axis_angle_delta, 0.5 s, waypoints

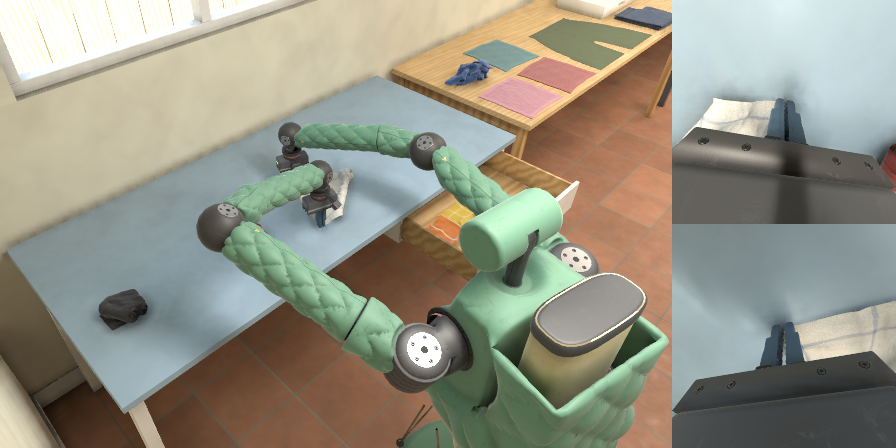R 1034 52 813, 0 0 -100, -17 -99 0, 6. L 783 82 813, 0 -1 -100, 8 100 -1, 2. Base. Camera -438 757 2031, 64 -39 -66, -52 -85 -1

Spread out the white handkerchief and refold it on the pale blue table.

right position: 0.0 0.1 0.1; rotation: 0.48 -0.85 0.21 0.1; gripper: 0.5
left position: 0.0 0.0 0.2; rotation: 0.95 -0.29 0.12 0.5; gripper: 0.5
